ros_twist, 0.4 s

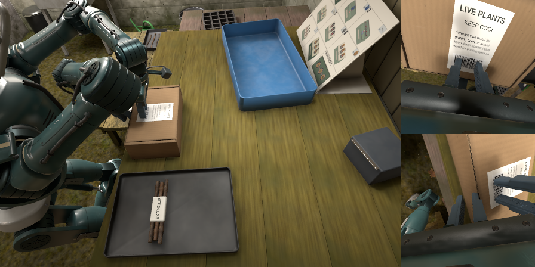R 315 -61 933, 42 -23 -88, 76 -44 48, 16. L 370 -93 953, -10 6 -99, -49 -87 0, 26. Base. Camera 284 -682 1515, 26 56 -78, 85 -51 -8

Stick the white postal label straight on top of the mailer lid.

right_twist: {linear: {x: -0.080, y: -0.051, z: 0.129}, angular: {x: 0.00, y: 0.00, z: 0.00}}
right_gripper: {position: 0.069}
left_twist: {linear: {x: 0.082, y: 0.047, z: 0.128}, angular: {x: -0.01, y: -0.01, z: 0.01}}
left_gripper: {position: 0.080}
cmd_vel: {linear: {x: 0.000, y: 0.000}, angular: {z: 0.000}}
